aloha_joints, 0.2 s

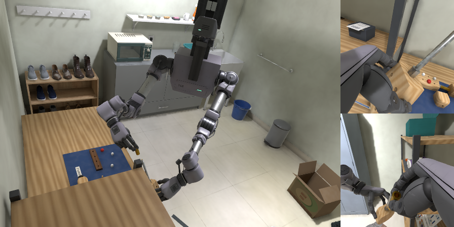R joints 41 15 90 66 -85 5, 637 -178 439, -7 69 -72, 89 37 26, 10, tips 15 33 124, 21 58 125, 5 58 125, -12 42 56, -28 39 52. L joints 51 -13 40 42 -58 -3, 693 -48 253, -19 -72 -67, -97 26 -1, 73, tips 14 -5 124, 25 -92 128, 5 -93 126, -15 -91 121, -31 -61 109. Torso joints 626. Base. Camera 1465 23 1200, -84 -7 -54, -20 96 18
[0.891, -0.225, 0.697, 0.727, -1.008, -0.051, 0.76, 0.014, -0.005, 0.124, 0.025, -0.092, 0.128, 0.005, -0.093, 0.126, -0.015, -0.091, 0.121, -0.031, -0.061, 0.109, 0.720, 0.264, 1.567, 1.154, -1.485, 0.085, 0.10, 0.015, 0.033, 0.124, 0.021, 0.058, 0.125, 0.005, 0.058, 0.125, -0.012, 0.042, 0.056, -0.028, 0.039, 0.052, 0.626, 0.000, 0.000, 0.000]

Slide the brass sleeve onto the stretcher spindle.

[0.888, -0.225, 0.704, 0.726, -1.012, -0.048, 0.60, 0.017, -0.041, 0.119, 0.024, -0.080, 0.130, 0.005, -0.081, 0.125, -0.015, -0.088, 0.122, -0.032, -0.062, 0.110, 0.782, 0.210, 1.497, 1.104, -1.452, 0.094, 0.00, 0.017, 0.050, 0.119, 0.020, 0.049, 0.122, 0.005, 0.051, 0.122, -0.012, 0.043, 0.056, -0.027, 0.040, 0.051, 0.626, 0.000, 0.000, 0.000]
